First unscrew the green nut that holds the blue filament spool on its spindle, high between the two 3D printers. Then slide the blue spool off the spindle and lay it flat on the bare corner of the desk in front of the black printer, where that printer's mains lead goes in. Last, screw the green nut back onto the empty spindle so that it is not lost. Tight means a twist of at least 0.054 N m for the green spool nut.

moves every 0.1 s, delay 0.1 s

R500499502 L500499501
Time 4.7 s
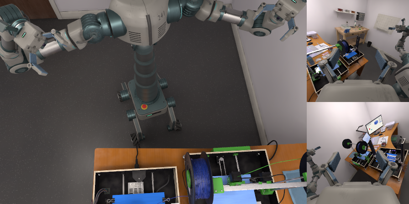C565 R428639347575508434438544435096e353705394 L587639376431507428427487567096e624708446

B503496501
B510487504
B519476509
L493498495 B527465512
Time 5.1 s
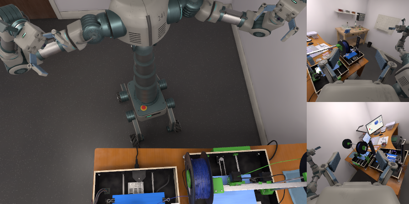C565 R429638345575508434438543434096e352706391 L588640375432507427427486567096e622708444

B532458514
R489502494 B534456515
B533458514
B528465512
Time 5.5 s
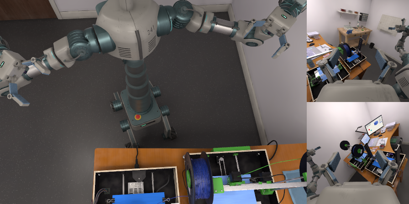C565 R420640323577508437441544432096e343707367 L577639360435508424424486564096e611708431

B521474510
B513486506
hold
hold
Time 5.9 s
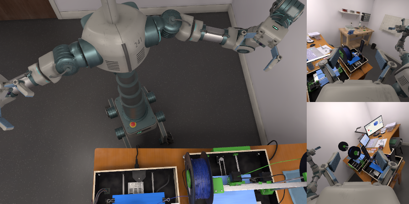C565 R413640307580508440443544431096e336705350 L569639348437508423422487562096e603708423

hold
hold
hold
hold
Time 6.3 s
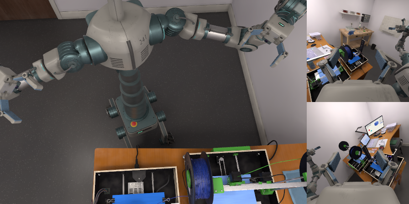C565 R418639310579508440442543430096e337704350 L574640351437507422422486562096e604709423

hold
hold
hold
hold
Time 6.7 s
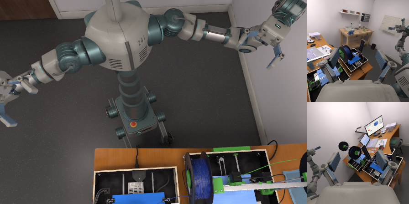C565 R415639309579508440443544431096e337705350 L571639350437508423422487562096e603708422

R509505498505498494500 L499505496502498499500 B500500500
R517512494511495487500 L494511490504496498500
R524521490518492480500 L488518483506493497500
R530527487523490474500 L484524477509491495500
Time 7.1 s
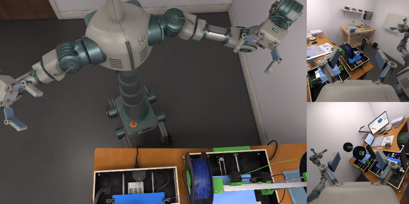C565 R419642307582505443450554433096e337709349 L570642347440511421420486559096e603708423

R535530485526489471500 L482529473510490494500
R536531484527488471500 L481532470511489494500
R536531485526487474500 L481532470511488494500
R535531485526487476500 L480532470511488494500
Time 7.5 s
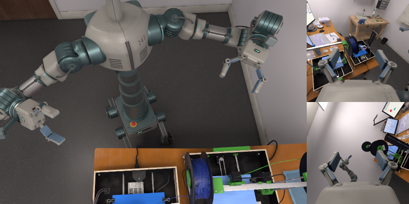C565 R436657300590487458495592461096e342724349 L561657333456530416410485542096e603706422

R535531485527487480500 L480532470511488494500
R535532484527486483500 L480532470512488494500
R535532484527484486500 L480533470512488494500
R536533484527483489500 L480533470512488494500
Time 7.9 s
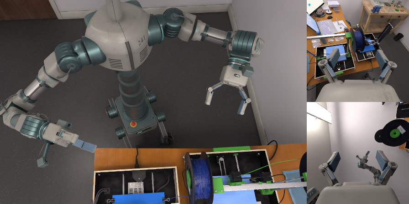C565 R450670293591476467525597498096e347731346 L554670321472546416404487525096e601703411

R537533484527484492500 L481532471511488494500
R537533485527484495500 L481531471511488494500
R537532486528485499500e532513481 L482528474510489494500
R537532485528486502500 L484524478509491495500
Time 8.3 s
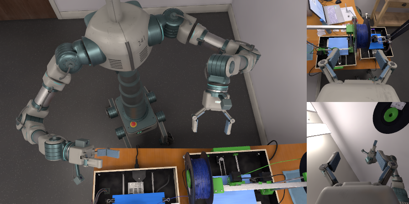C565 R468687285595475481531581549096e361742338 L544686306494564423400494504096e594700394

R537533485529486505500 L489518485507493496500
R537533485529486508500 L493511491504495497500
R537532486529487510500 L497505497502498499500
R538530487530488510500
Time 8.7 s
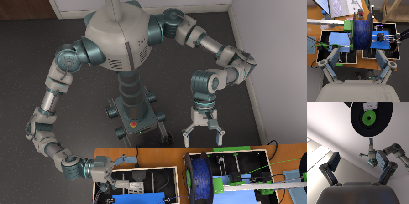C565 R484702278599488494511553584096e374742329 L540694299505571429400500494096e587698383

R541526490532490508500
R544523493535492507500 L501498502
R545518496536496505500e537496485
R543513498535499503500
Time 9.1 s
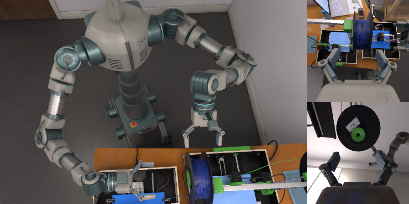C565 R500713274600499505495512599096e388738320 L540694299504571430400500494096e587698383

R534509500528500502500
R523505500519500502500
R511501500510500501500
hold
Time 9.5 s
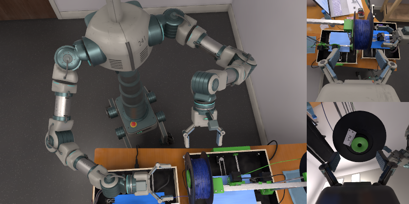C565 R516718273600500507494468595096e399738316 L540694299504571429400500494096e587698383

hold
hold
hold
R499497501
R499496502 L499497502
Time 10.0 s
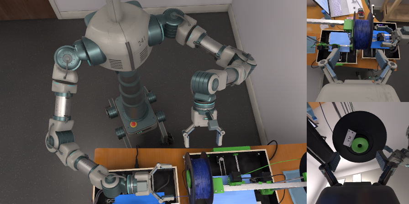C565 R516718273600500507494467594096e400737316 L540694299504571429400500494096e587698383

hold
L499498502
hold
hold
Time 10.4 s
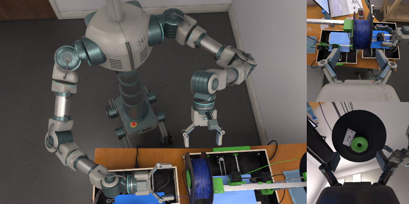C565 R516718273600500507494468594096e399737316 L540694299504571429400500494096e587698383

R506498503500500500491
R513497504500501500478
R518497505
R520497506500500500489
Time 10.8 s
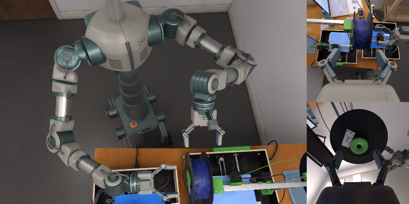C565 R520717274600500506495467594076e401737315 L540694299504571429400500494096e587698383

R516497505
R512498503
R509498502
R507498502
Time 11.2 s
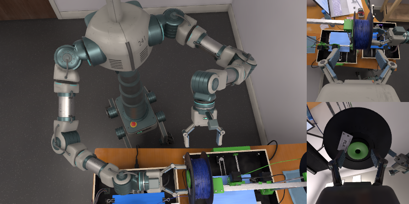C565 R526717275600500506494467594073e407736314 L540694299504571429400500494096e587698383

R504498502
hold
hold
R499498501500500500490
R499498501500500500481
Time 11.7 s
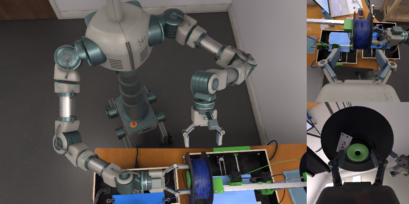C565 R528717275600500506494467594073e409736314 L540694299504571429400500494096e587698383

hold
R500499502
hold
hold
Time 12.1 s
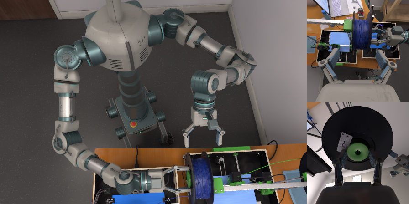C565 R528717275600500506494467594060e408735314 L540694299504571429400500494096e587698383

R500499502477500499491
R500499502453501498500
R500499502445501497500
R500499501445501497500
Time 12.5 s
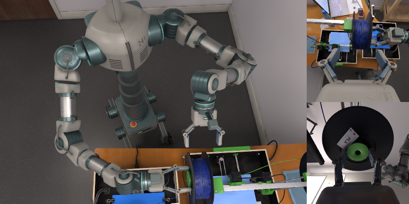C565 R528717275600500506494512599060e409737315 L540694299504571430400500494096e587698383

R500499501445501497500e512511506
R500499501446501497500
R500499501445501497500
R500499500445501497500
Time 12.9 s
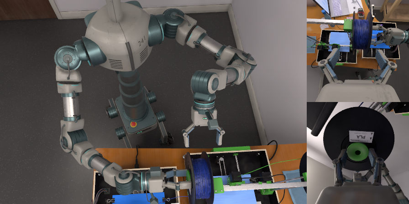C565 R528717275600500507496582558060e413741317 L540694299504571429400500494096e587698383

R500499500446501497500
R500499500446501496500
R500498500446501496500
R500498500446500496500
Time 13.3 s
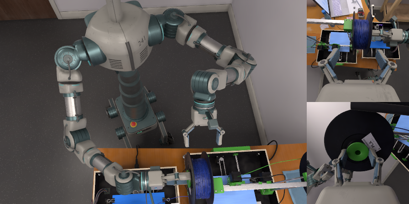C565 R528717275600500506501598478060e415744319 L540694299504571429400500494096e587698383

R500498500445500496500
R500498500445501496500
R500498500446500496500
R500498501445500497500e510504504
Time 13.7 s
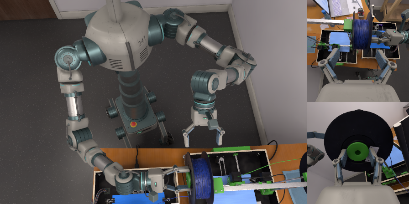C565 R528717275600500507506549413060e417746320 L540694299504571429400500494096e586698383

R500498501445500497500
R500498501445500497500
R500498501446500497500
R500498501446500497500
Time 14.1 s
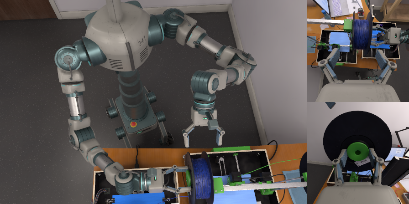C565 R528717275600500507506468406060e420747322 L540694299504571429400500494096e586698383

R499498501446500497500
R499498502445500497500
R499498502446500497500
R499498502450500497500
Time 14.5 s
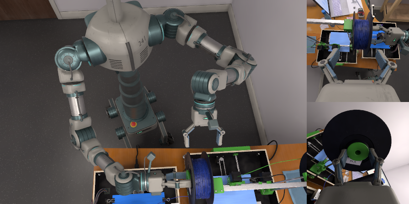C565 R528717275600500506503413451060e421748322 L540694299504571429400500494096e587698383

R500498502469500498500
R500499502489500499512
R500499502498500500500
hold
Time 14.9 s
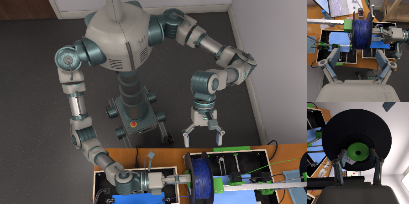C565 R528717275600500506501400498067e421748323 L540694299504571429400500494096e587698383

hold
hold
hold
R499498501523500501500e504500501
R499498501546500502500
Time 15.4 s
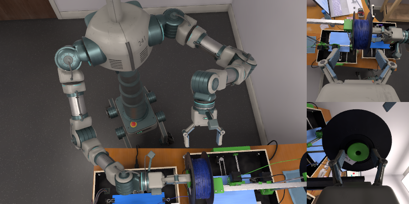C565 R528717275600501506501400498072e421748323 L540694299504571429400500494096e587698383

R499498501554500503500
R499498501554500503500
R499498501554500503500
R499498501555500503500
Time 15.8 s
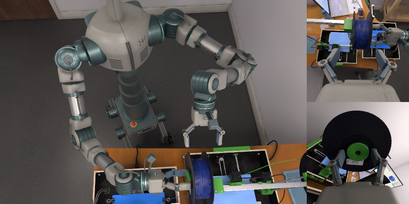C565 R528717275600501506505429430072e420748322 L540694299504571429400500494096e587698383

R499498501555500502500
R499499501555500502500e501499499
R499499501554500503500
R499498502554500503500
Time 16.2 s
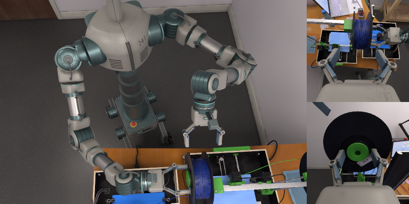C565 R528717275600500506506506400072e419747322 L540694299504571429400500494096e587698383

R499497501554500503500
R499498501554500503500
R499498501554500502500e499498498
R499499502554500502500
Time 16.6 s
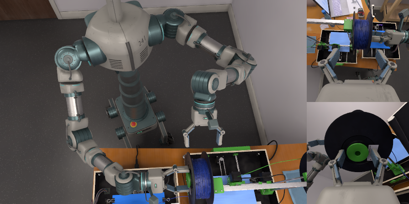C565 R528717275600500506504578438072e417745320 L540694299504571429400500494096e587698383

R499498501554500503500
R499497501554499503500
R499498501555499503500
R499499501554500503500e498495497
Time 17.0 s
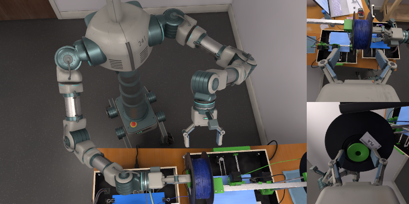C565 R528717275600500506499599516072e415743319 L540694299504571429400500494096e587698383

R499498501554500503500
R499498502555500503500
R499498501555500503500
R499498501554500503500
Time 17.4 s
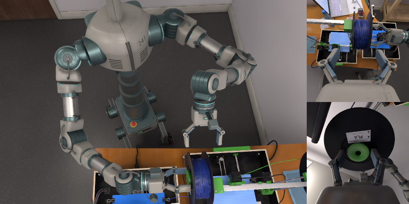C565 R528717275600500506495554584072e412741317 L540694299504571429400500494096e587698383

R499498502554500503500
R499499501550500502500
R499498501531500501500
hold
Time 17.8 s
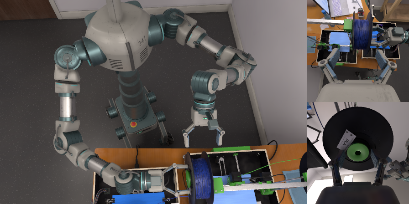C565 R528717275600500505495485599072e408736314 L540694299504571429400500494096e587698383

hold
hold
R500498502500500500482
hold
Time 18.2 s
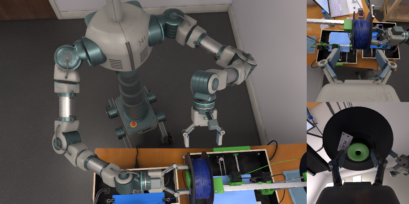C565 R528717275600500505495467594072e408736314 L540694299504571429400500494096e587698383

hold
hold
hold
hold
R499499501487500499492e507506503
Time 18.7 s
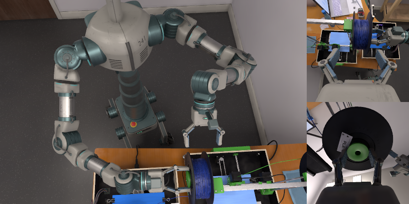C565 R528717275600500505495467594059e408736314 L540694299504571429400500494096e587698383

R499499501465500498500
R499500501451500498500
R499500501446500497500
R499501501446500497500
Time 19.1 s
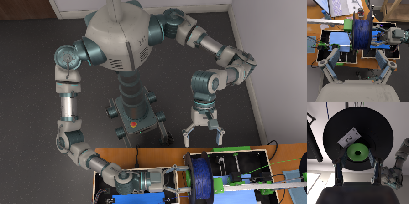C565 R528717275600500506494522597059e410739316 L540694299504571429400500494096e587698383

R499501501446501497500
R499502500445501497500
R499502500446501497500
R499502499446501497500
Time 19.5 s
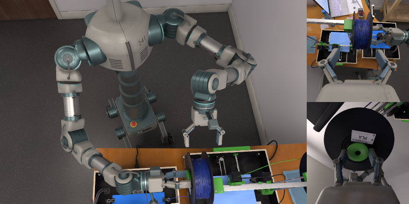C565 R528717275600499506497587549059e413742318 L540694299504571429400500494096e587698383

R499502498446501497500e511508506
R499502498446501497500
R499502497445501497500
R499502497446501497500
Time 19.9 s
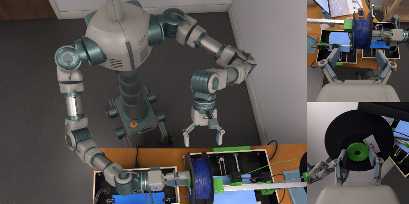C565 R528717275600500507503595468059e416745320 L540694300504571429400500494096e587698383

R499502497446501497500
R498501496446501497500
R498501496445501497500
R498500496446501497500
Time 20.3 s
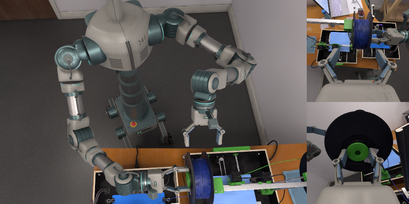C565 R528717275600500507506549413059e418746321 L540694300504571429400500494096e586698383

R497500496446501497500
R497499496446501497500e507503503
R497499497446501497500
R496498497446501497500
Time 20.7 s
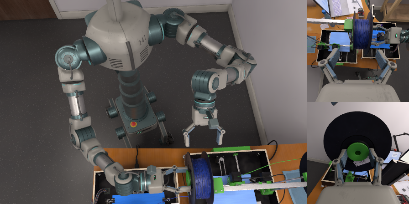C565 R528717275600500507507458409059e420747322 L540694300504571429400500494096e586698383

R496498497446501497500
R496498498446501496500
R495498498445501497500
R496498499458501498500
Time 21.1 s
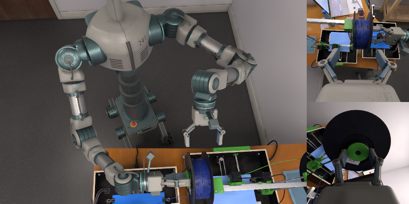C565 R527717275600500507502405470059e421748323 L540694299504571429400500494096e586698383

R498498500480500499500
hold
R499497502
hold
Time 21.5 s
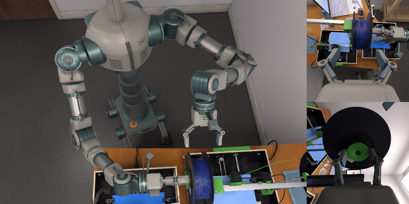C565 R527717274600501506501400498059e421748323 L540694299504571429400500494096e586698383

hold
hold
R492498501
R484497501 L499499500500500500497
R477494500 L497504495
